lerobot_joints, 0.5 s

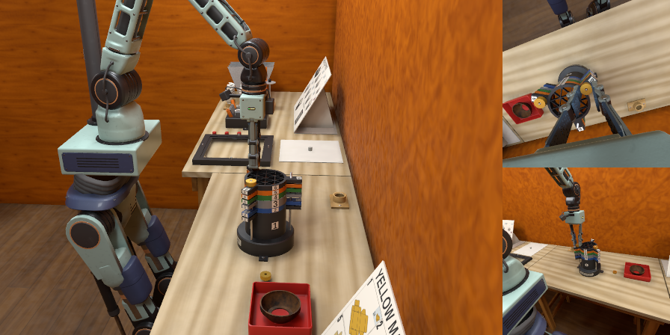R joints 13 16 0 120 0 44 171, 419 -91 223, 0 0 -100, 7 100 0, 25. Torso joints 417. Base. Camera 505 -1315 718, -7 92 -39, 100 7 -1
{"j1.pos": 13.4, "j2.pos": 15.7, "j3.pos": 0.3, "j4.pos": 120.0, "j5.pos": 0.0, "j6.pos": 44.3, "j7.pos": 170.6, "grip.pos": 18, "t1.pos": 417.5, "forward.pos": 0.0, "left.pos": 0.0, "turn_left.pos": 0.0}

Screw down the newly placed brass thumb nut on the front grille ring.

{"j1.pos": 18.3, "j2.pos": 15.5, "j3.pos": 5.7, "j4.pos": 120.0, "j5.pos": -2.0, "j6.pos": 44.5, "j7.pos": 135.9, "grip.pos": 29, "t1.pos": 417.5, "forward.pos": 0.0, "left.pos": 0.0, "turn_left.pos": 0.0}
